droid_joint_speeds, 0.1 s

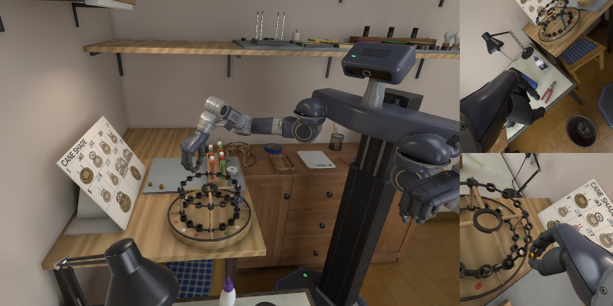R joints 61 81 -60 93 71 -84 15, 539 -304 148, 0 0 -100, 98 18 0, 8, tips 15 36 124, 24 59 126, 6 59 125, -9 40 57, -21 40 52. L joints 101 83 -30 121 126 -105 0, 248 299 231, 0 -1 -100, -82 57 0, 7, tips 15 -31 125, 15 -62 125, 6 -44 74, -10 -41 66, -21 -39 59. Torso joints 558. Base. Camera 892 497 639, -48 -76 -44, -85 52 3

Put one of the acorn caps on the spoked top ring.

[-0.54, 0.14, -0.06, 0.04, -0.19, -0.09, 0.58, 1.00, 0.000, 0.000, 0.000, 0.000, 0.000, 0.000, 0.000, 0.000, 0.000, 0.000, 0.000, 0.000, 0.000, 0.000, 0.000, 0.00, 0.00, 0.00, 0.00, 0.00, 0.00, 0.00, 0.93, 0.000, 0.000, 0.000, 0.000, 0.000, 0.000, 0.000, 0.000, 0.000, 0.000, 0.000, 0.000, 0.000, 0.000, 0.000, 0.001, 0.000, 0.000, 0.00]
